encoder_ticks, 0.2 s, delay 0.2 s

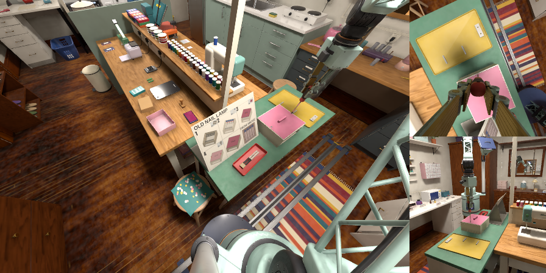R joints -4 38 89 0 53 61, 867 60 1072, -1 0 -100, -84 -55 1, 31. Torso joints 149. Base. Camera 41 245 1565, 48 27 -83, 50 -87 0
2000,2485,3057,2045,2654,2745,31,149,0,0,2048

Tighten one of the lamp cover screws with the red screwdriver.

2003,2485,3061,2048,2649,3182,0,149,0,0,2048
